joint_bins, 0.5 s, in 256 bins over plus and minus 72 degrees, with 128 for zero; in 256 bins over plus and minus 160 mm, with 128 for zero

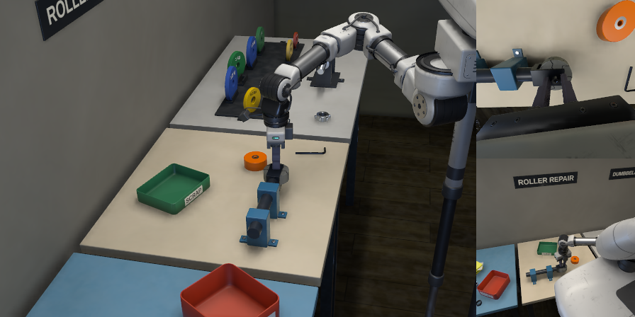R joints 72 101 -92 124 -82 81 53, 637 -73 104, 1 0 -100, -4 -100 0, 21. Torso joints 674. Base. Camera 674 1361 984, 4 -86 -52, -100 -2 -5

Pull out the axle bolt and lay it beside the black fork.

127 134 125 128 132 123 227 49 127 128 128 128
